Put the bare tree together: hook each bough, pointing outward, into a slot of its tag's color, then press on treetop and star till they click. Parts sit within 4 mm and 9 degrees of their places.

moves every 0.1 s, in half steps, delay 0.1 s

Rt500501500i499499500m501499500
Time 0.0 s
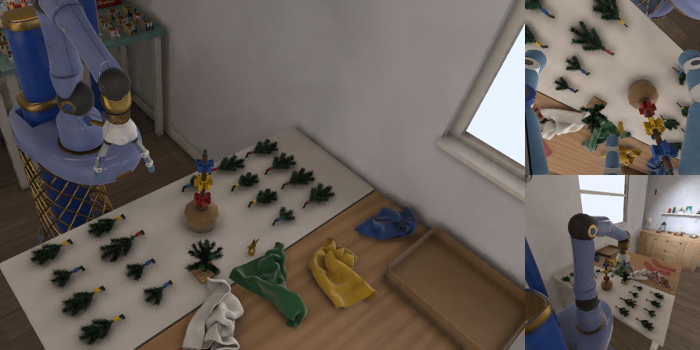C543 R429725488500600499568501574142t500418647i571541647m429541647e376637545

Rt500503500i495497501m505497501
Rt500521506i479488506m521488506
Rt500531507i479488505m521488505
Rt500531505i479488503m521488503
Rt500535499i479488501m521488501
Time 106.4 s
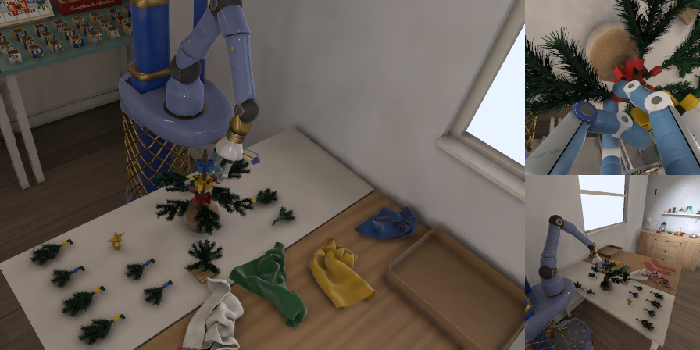C543 R495761516472593475431463438017t500528601i509504648m490503648e490648588

hold
R498500499
R498508493504496501500
R495516488509492502500
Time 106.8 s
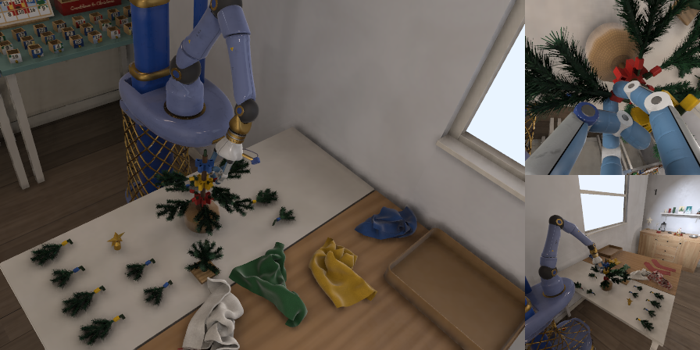C543 R495761516472593475432463437017t500528601i509504648m490503648e490648588

R495518488
R494516492
R495512496
R497510497
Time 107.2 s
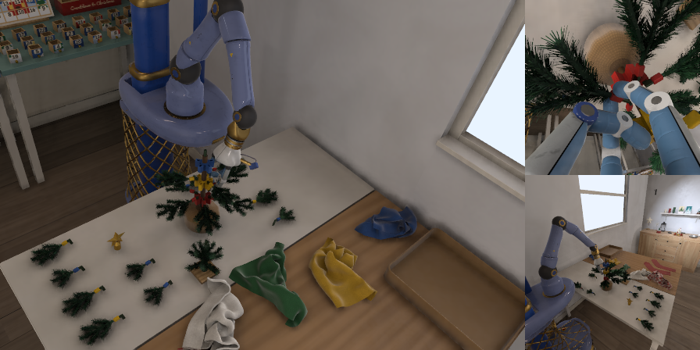C543 R494765514472593477434464434017t500528601i509504648m490503648e492650583

R498508499
R500506500501498498500
R500504500
hold
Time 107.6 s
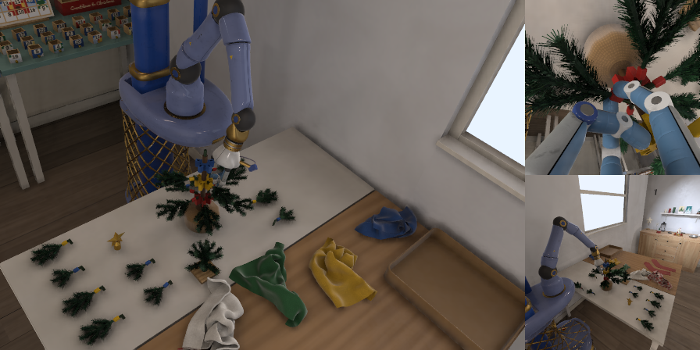C543 R494766514473594478434465433017t500528601i509504648m490503648e492651583

hold
hold
R497502500497500497500
R496506499493500496500
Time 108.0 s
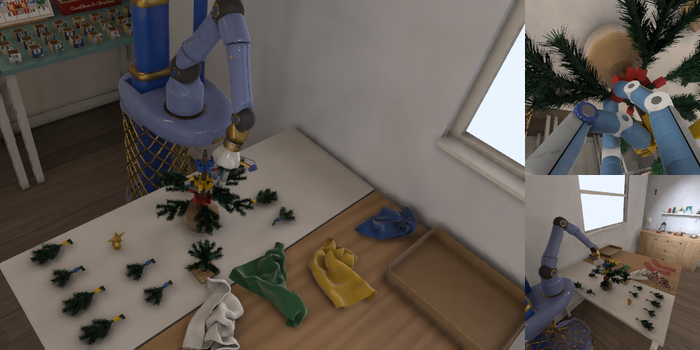C543 R493767514473594477434465433017t500528601i509504648m490503648e492651583

R497510497493500496500
R498512499494500500500
R498510499
R498508499
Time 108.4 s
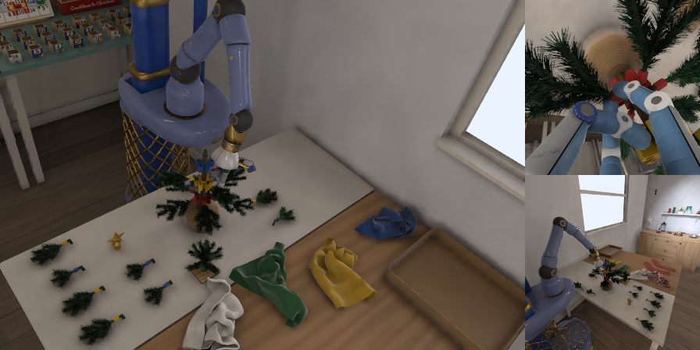C543 R493769513474593473434463435017t500528601i509504648m490503648e493651583

hold
R500502500
hold
hold
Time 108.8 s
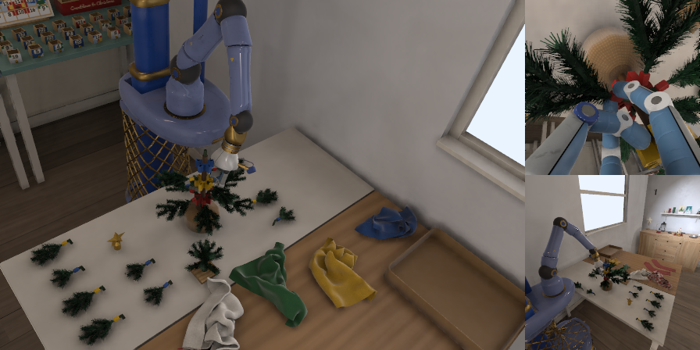C543 R493770513474593473434462435017t500528601i509504648m490503648e494652583

Rt500500499i508504500m494503500
Ri509505500m490506501
Rt500500501i508505499m491505499
Ri507505500m493505500
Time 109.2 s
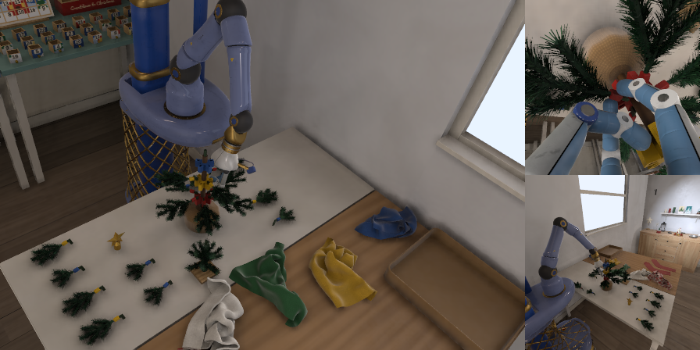C543 R493770513474593473434462435025t500528600i515507648m484506649e494652583

Ri502502499m500502499
Rt500500501i499501500
Rm503500499
hold
Ri499500499
hold
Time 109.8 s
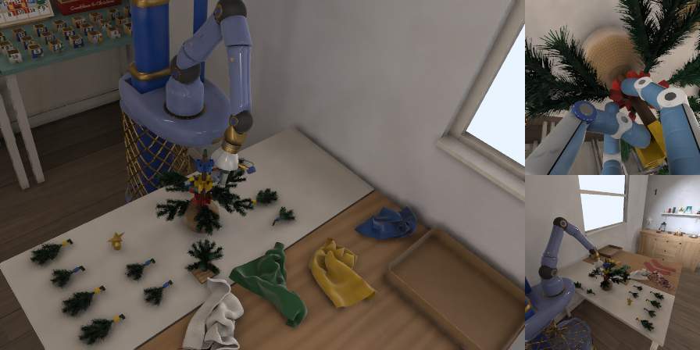C543 R493770513474593473434462435029t500528602i517510647m483509647e494652583

hold
hold
R503484503495502506500e501496514
R511466509490502512500
R525450523491500511500
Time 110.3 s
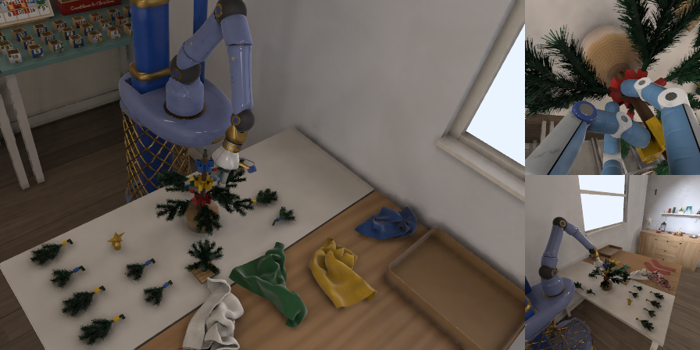C543 R493768513471591471435459436028t500528603i516510646m483509647e494651584

R543446533496500507500
R571456539499504507500
R601472541501510508500
R619498542501512508500
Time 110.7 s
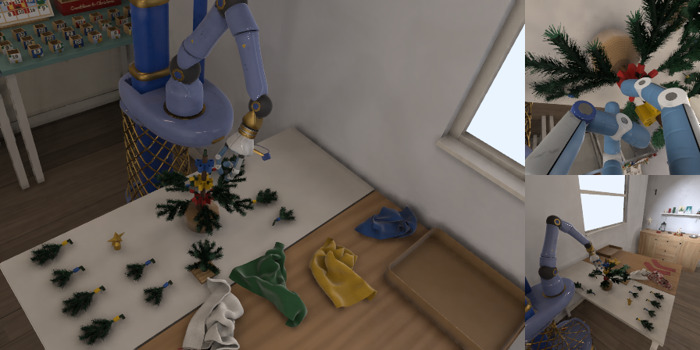C543 R508757522465588469436453440028t500528602i516510646m484509647e497650594

R621522542501512508500
R601552535499510504500
R576578528500508500500
R540600518500504494500
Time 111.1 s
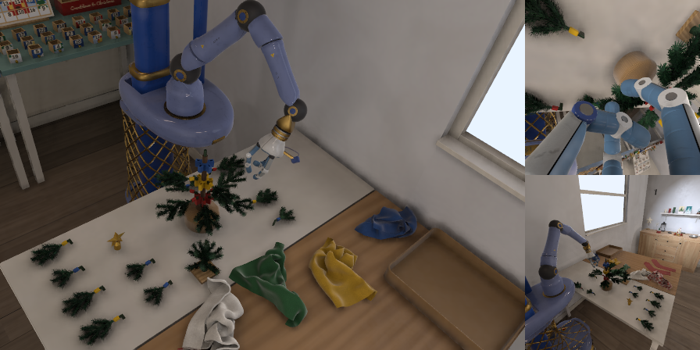C543 R528764529459587472433450444028t500528602i516510646m484509647e509658595

R515610510498500493500
R498594506498500493500
R493566502499500492500
R493534502
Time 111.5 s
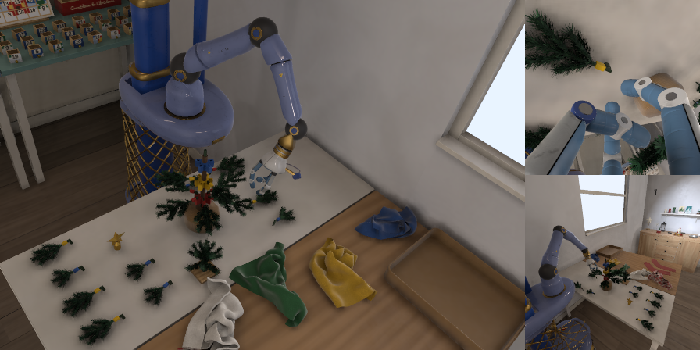C543 R531786531462588472431453446028t500528603i516510646m484509647e521671592

R497510500500498497500
R500500500
hold
Rt500496510
Rt500491520
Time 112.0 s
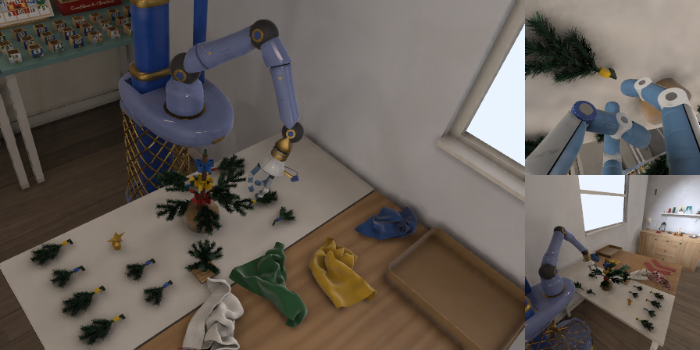C543 R531787531463588471430453445028t500528602i516510646m484509647e521671592

hold
hold
Rt500498503
hold
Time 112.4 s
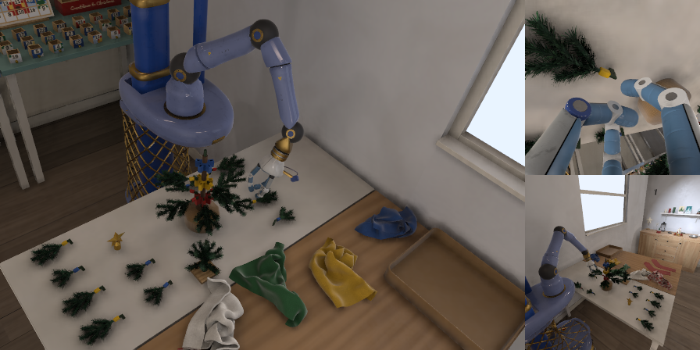C543 R531787531463589471430453445023t500520622i516510646m484509647e521671592

hold
hold
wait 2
R501522498499502502500
R503544500497504503500
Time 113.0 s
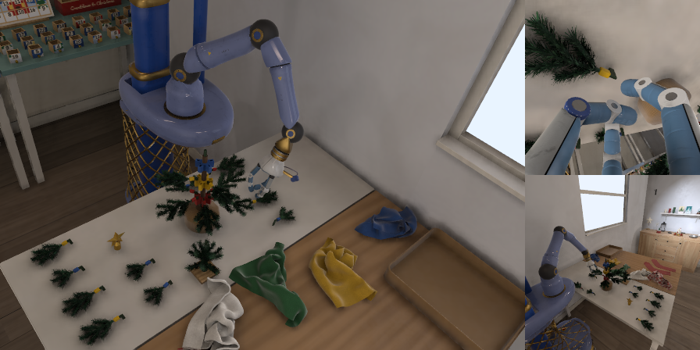C543 R531787531463588471430453445022t500519623i516510646m484509647e521671592

R506554500499504504500
R503548500499504502500
R501530498
R500510500500502500500
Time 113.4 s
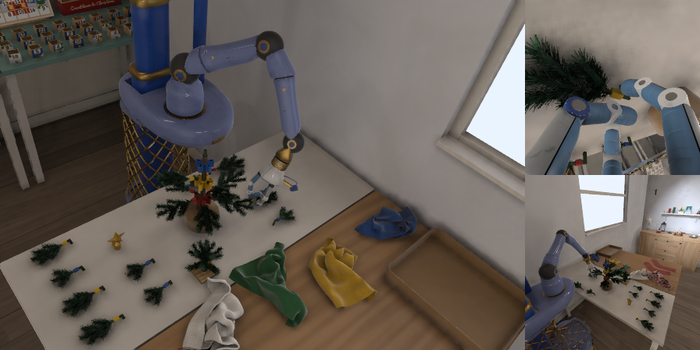C543 R532798531460587471430451448022t500519623i516510646m484509647e527679591

hold
hold
R500500500i492495500m509495499
hold
Ri492495500m508496500
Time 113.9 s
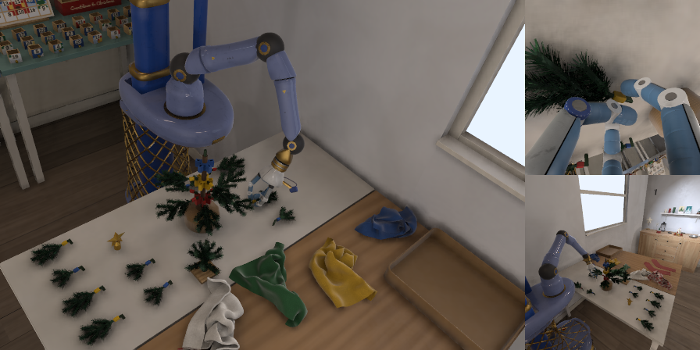C543 R532799531460587472430451448020t500519623i515509647m485508647e527681590

Ri494496499m505497499
Ri490495498m508496498
Ri488494496m511496497
Rt500500499i486494495m514495495
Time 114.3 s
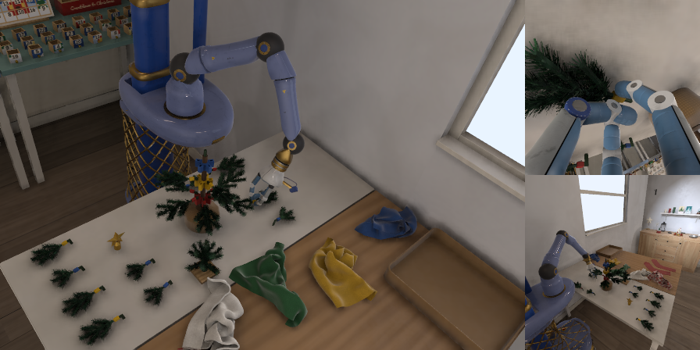C543 R532798531460587472430451448012t500519623i511505648m490505648e527681590

Ri483494492m517495493
Ri481494490m519495490
Ri482496491m518497491
hold
hold
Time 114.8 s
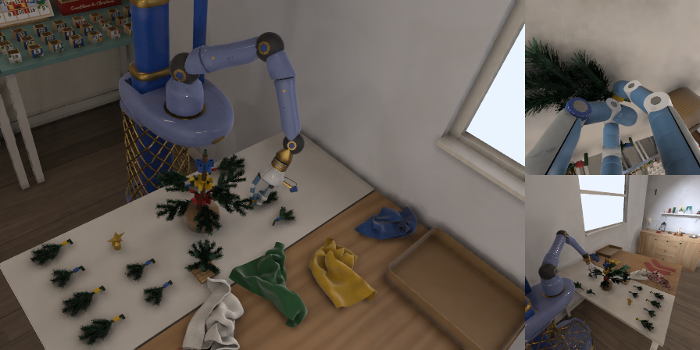C543 R532798531460587472430451449011t500519622i510504649m491504649e527680591

R500486500
R501466498
R502438491500502497500e473458498
R503416481500506497500e463448495
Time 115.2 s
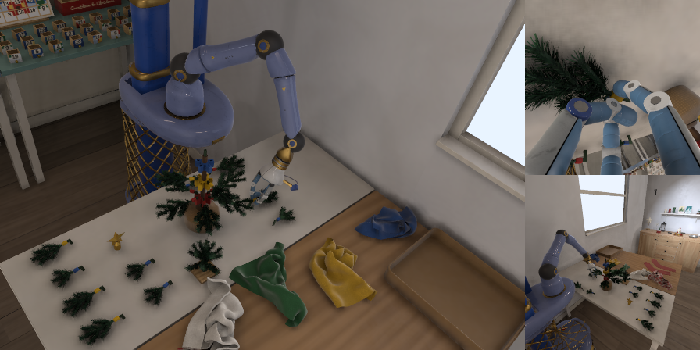C543 R532793530460587472429451449011t500519622i510504649m491503649e524675591

R500396469501514496500
R495384459501518496500
R482380453502520494500
R469384453502522494500
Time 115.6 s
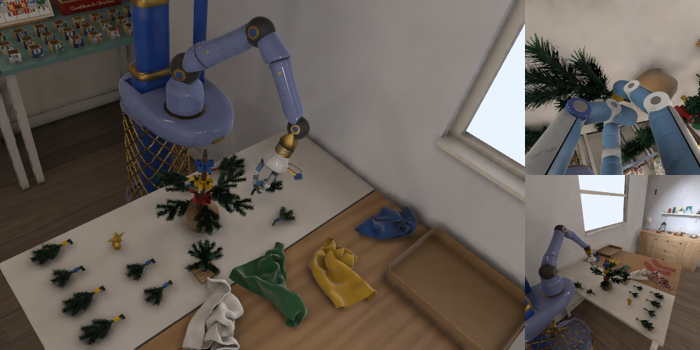C543 R531771523461589476423454456011t500519622i510504649m491503649e514664589

R451388456504526493500
R437392460504528493500
R423404464505526494500
R416418466505526494500
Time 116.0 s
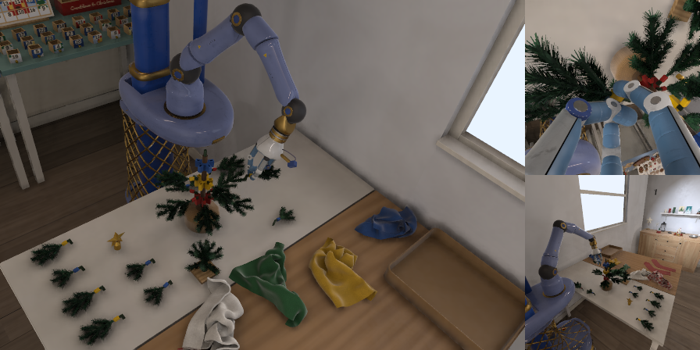C543 R522750516463591483414460468011t500519622i510504649m491503649e505657587

R421450473504520495500
R428482476501514498500
R445510485
R461524491502502501500
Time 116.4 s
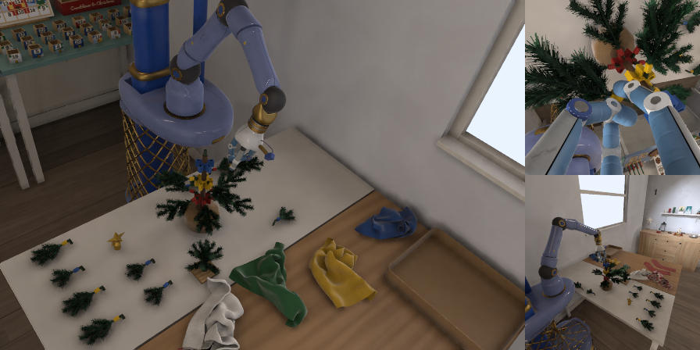C543 R505739510465593491409464480011t500519622i510504649m491503649e495652585

R477518496
hold
R500500500
hold
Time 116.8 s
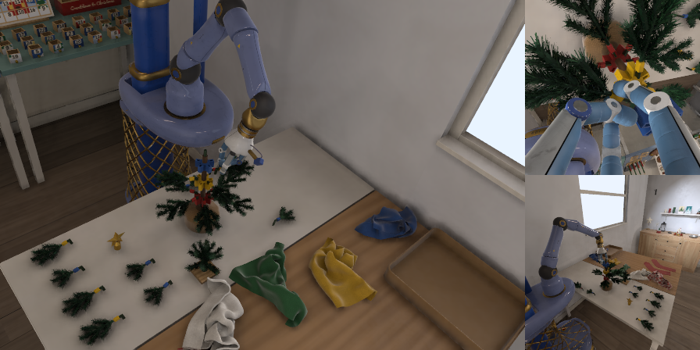C543 R500742509464593492409463481011t500519622i510504649m491503649e494652583

hold
hold
R493508499499500502500
R486516498
R484518497499500502500
